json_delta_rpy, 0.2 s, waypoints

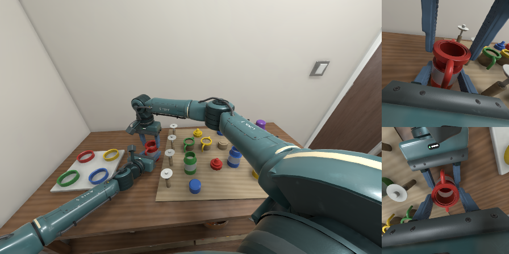R 593 -158 922, 0 0 -100, 73 69 0, 61. L 593 -157 865, 63 -71 -30, -75 -66 -1, 56. Base. Head -35 34. Camera 102 -51 1332, 68 -47 -56, -57 -82 0

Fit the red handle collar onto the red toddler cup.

{"right": {"position": {"x": 0.0, "y": 0.0, "z": -6.0}, "grip": 0.46}, "left": {"position": {"x": 0.0, "y": 0.1, "z": -0.2}, "grip": 0.43}, "head": {"pan": 0.1, "tilt": 0.0}}
